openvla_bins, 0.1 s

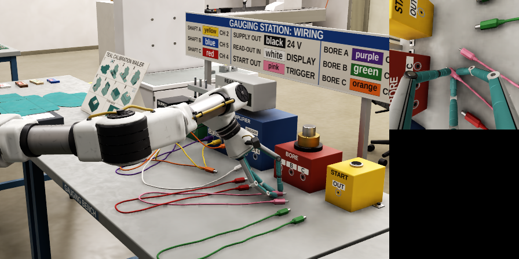R 215 166 1494, 58 77 26, -81 57 14, 13, tips 0 -14 199, 11 5 199, -12 5 199. Base. Camera 1447, -1 -96 -28

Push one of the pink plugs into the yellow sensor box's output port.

128 123 127 128 128 128 0 128 128 128 128 128 128 128 128 128 128 128 128
